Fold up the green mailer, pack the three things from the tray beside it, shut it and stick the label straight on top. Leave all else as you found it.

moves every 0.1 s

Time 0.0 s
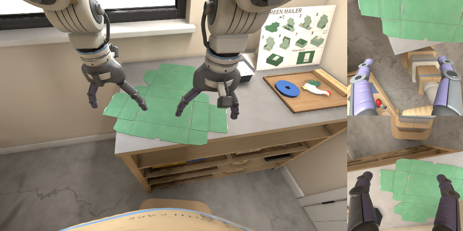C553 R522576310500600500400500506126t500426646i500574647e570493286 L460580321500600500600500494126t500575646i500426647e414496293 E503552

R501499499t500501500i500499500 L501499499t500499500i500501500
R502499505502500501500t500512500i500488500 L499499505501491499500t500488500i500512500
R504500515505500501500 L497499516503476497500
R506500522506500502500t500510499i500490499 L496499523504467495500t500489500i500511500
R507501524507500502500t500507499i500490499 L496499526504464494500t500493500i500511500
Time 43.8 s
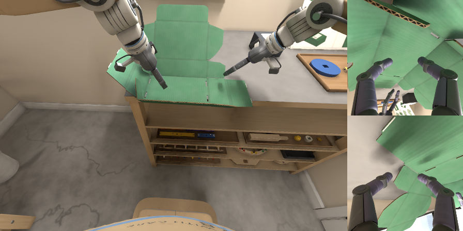C553 R556587373451581532431486429050t500466646i500533647e598523293 L488582353528592528450490586051t500534646i500467647e423511302 E503552

R499503505505497503500 L511516513495483493500
R499502505505497503500 L511514513495483494500
R499503505505496503500 L509514509496484495500
R499503505505496504500 L505513503498485497500
R498503505505497504500 L501512499500486499500
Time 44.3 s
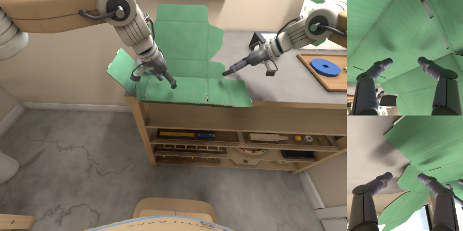C553 R556589377443574535437489423050t500466646i500533647e599528293 L493590358528591530426500567051t500534646i500467647e430519305 E503552

R498503505506497504500 L499512498501486500500
R499503505506496503500 L499511498501486500500
R499503505505496503500 L500512498500486500500
R488503502504497504500 L500510498500490500500
R470502499501499506500
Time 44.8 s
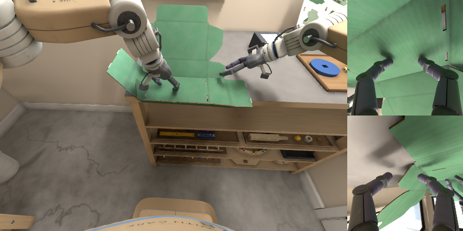C553 R552591380436567538443491418050t500466646i500533647e598533295 L493594359521591537413500550050t500534646i500468646e433522307 E503552

R466495492499498506500 L497508498499498501500
R478484483498496506500
R490478476501494503500
R490478474506493497500 Lt500499501i500499502
R487483477510493492500e518484489
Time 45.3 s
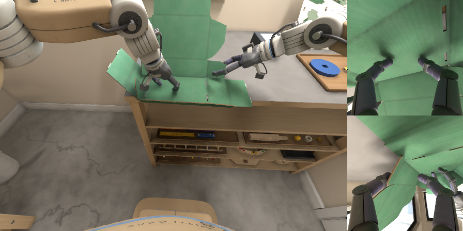C553 R542583371431564534450493414051t500466646i500533647e605531291 L493594359520591537413499549050t500534646i500468646e433522307 E503552

R485489482512495491500e511485490
R483493486514496491500e509492493 Li500498502
R483496490515496493500t500502500e508498495
R481499494516496494500e504503498 Lt500499500
R477501498516496495500e499506502
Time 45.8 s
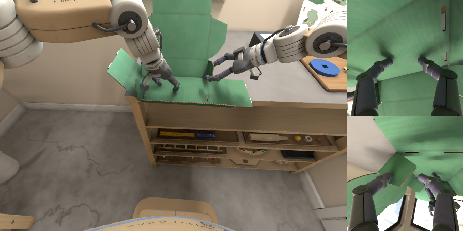C553 R534581366437562547458524412051t500466646i500533647e610527288 L493593359520591537413500549050t500534646i500468646e433522307 E503552

R474503502514496493500e486502509 Li500498502
R474505508510497488500e474496515
R477507511506498484500e466492517
R483509512504498483500e463488515 Li500497502
R488509512504497483500e463489513
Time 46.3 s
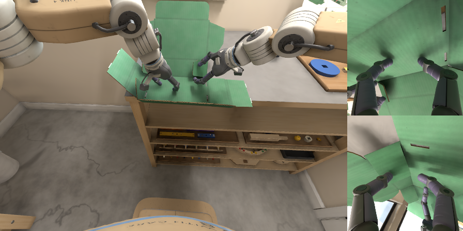C553 R523586371450569553472545415050t500467646i500533647e598525294 L493594359521591536413500549050t500534646i500467646e433522307 E503552

R492509512505497483500 L498508498499500501500
R494507508504497487500
R497503503502499493500
R507495495501498494500
R520485484501495489500 Li500497502
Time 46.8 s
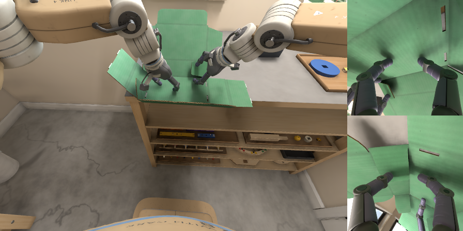C553 R524588373461575554486553417049t500467646i500533647e588522296 L493594359521591536413500549050t500533646i500467646e433522307 E503552

R532480483502497488500t500499499
R542481490503504492500
R542488487500506497500t500499500
R534495472494503501500
R527499461489500502500
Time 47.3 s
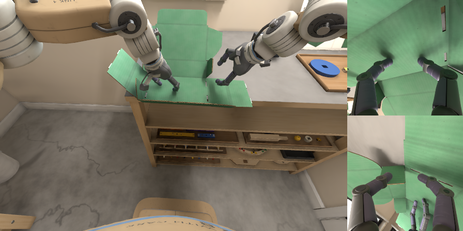C553 R544582362470579554487552416050t500466646i500533647e602514289 L493594359521591536413500549050t500533646i500467647e433522307 E503552

R525500457487499503500e529493479
R524500456487499503500
R524500456487498503500 Li500496502
R522503456487498503500
R519508455488498503500
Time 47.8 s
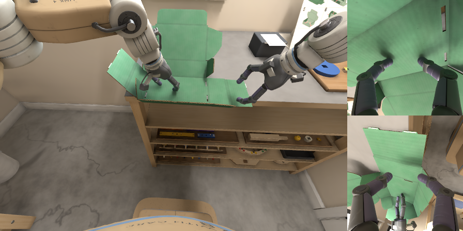C553 R555583341465586537487534407050t500466646i500533647e618512277 L493594359521591536413500549050t500534646i500467647e433522307 E503552

R507511462490497504500
R488510477492494507500
R474508493493491509500
R467504505495490510500 Li500495502
R472496515496492509500
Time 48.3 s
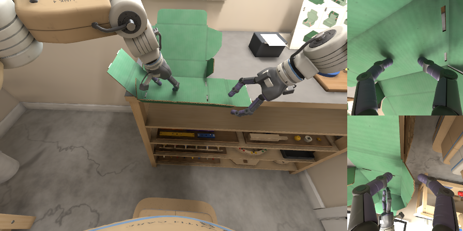C552 R547587332449584518497519402050t500466646i500533647e620518277 L493594359521591536413500549050t500533646i500467647e433522307 E503552

R483486525497496508500e481498517
R489481530496499507500
R488482530492500507500
R483487525489499509500
R480493518488497511500i500498500 Li500495502
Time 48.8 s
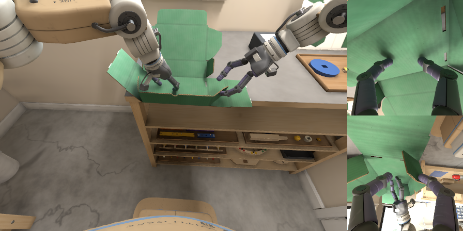C553 R539580346436577504498504400052t500466646i500535647e607517287 L493594359521591536413500549050t500533646i500467647e433522307 E503552

R479497512489493513500
R477499509491489513500i500497500 Li500495502
R474501503494489509500
R468504495496492501500 Li500494502
R468508488496498494500i500498500
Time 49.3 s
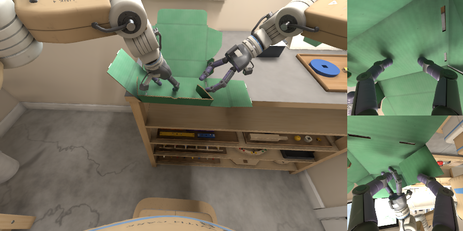C553 R525581347429568482515491402049t500466646i500532647e587523297 L493594359521591536413500549050t500533646i500467647e433522307 E503552

R472512483495506489500
R482510484495508490500
R493505491i500501500
R505497501500504499500
R517489509502507500500i500502500 Lt500501500
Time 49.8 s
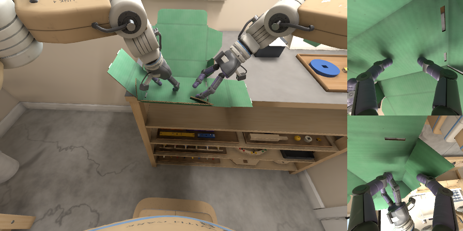C553 R521584344434574486503485401048t500466646i500531646e587522297 L493594359521591536413500549050t500533646i500467647e433522307 E503552

R519487510502507500500i500502500
Ri500502500
Ri500502500
R499499499
Ri500502500
hold
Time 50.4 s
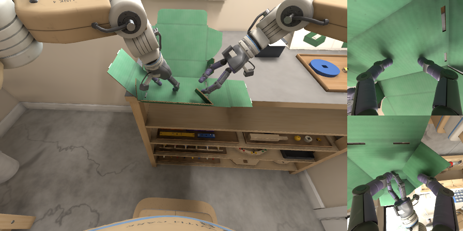C553 R525582346434574490499486401050t500466646i500533646e590521296 L493594359521591536413501549050t500533646i500467647e433522307 E503552

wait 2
R498499499
hold
Ri500501501
hold
Li500494501
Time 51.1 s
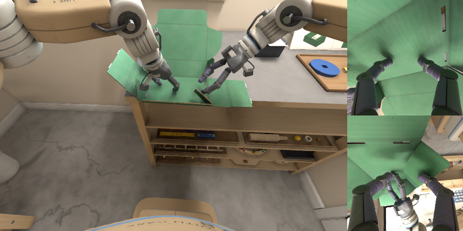C553 R525582346434574490499486401051t500466646i500534647e590521296 L493594359521591536413501549050t500533646i500467647e433522307 E503552

Lt500500501
R505496499501501498500
R517490500504502495500 Lt500501501
R526486499506502492500i500500499
R529485497508501490500i500499499
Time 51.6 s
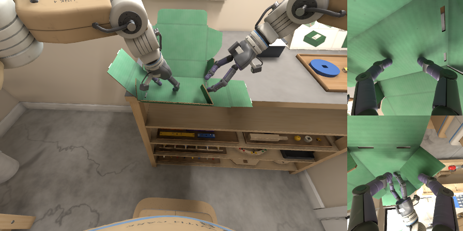C553 R531579347439579496496491400051t500466646i500534647e593516293 L493594359520591536413500549050t500533646i500467646e433522307 E503552

R523488495506499491500
R511494496503499495500 Li500494502
Lt500502501
hold
Li500495502
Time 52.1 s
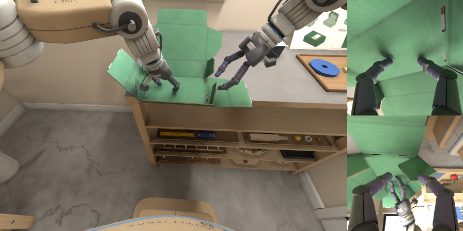C553 R538576346445584500496497400050t500466646i500533646e596512290 L493594359520591537413500549050t500533646i500467646e433522307 E503552

hold
hold
R505504495505498495500
R511510490510495491500 Li500494502
R513512487513494490500
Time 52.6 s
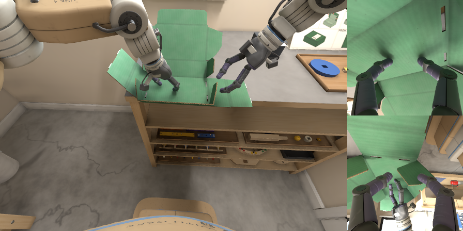C553 R540578344450587504500505400050t500466646i500533646e599511289 L493594359520591537413500549050t500533646i500467646e433522307 E503552

R514512487513494489500 Lt500502500
R514512488512494489500
R513513488512494489500 Lt500502500
R513513488513494489500
R514513487513494489500
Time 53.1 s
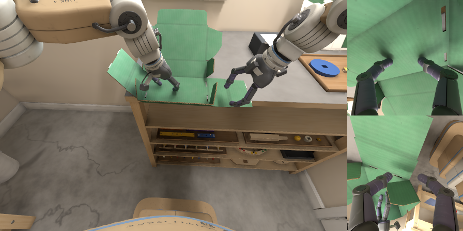C553 R548586338467592521514527405050t500466646i500533646e608509283 L493594359521591536413500549050t500534646i500467646e433522307 E503552

R514513488512495490500
R513513488512495490500e508498493
R507513492513495495500e511503493
R502512496514495500500
R500512498515496503500
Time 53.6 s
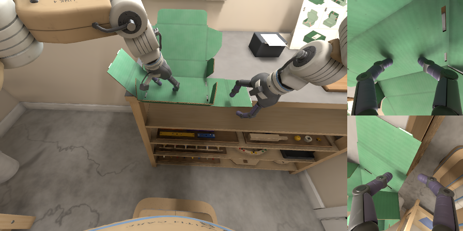C552 R554593335474588540526547416050t500466646i500533646e614510279 L493594359521591536413500549050t500534646i500467646e433522307 E503552

R500512499515497504500 Li500493503
R501505506516499506500
R503498514516501508500
R504496518516502510500 Lt500501501i500492502
R505494518516502510500
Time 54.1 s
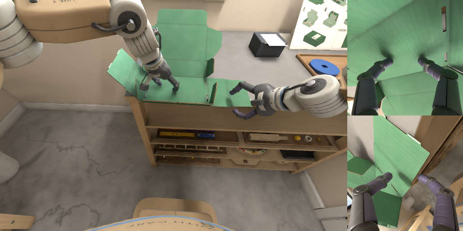C552 R554595340464569563519572433050t500466646i500533646e625524273 L493594359521591536413501549050t500534646i500468647e433522307 E503552

R505486510512500510500
R502477502508498509500 Li500492502
R498472499504494507500
R494470500501491503500
R488471502497490497500e493476504
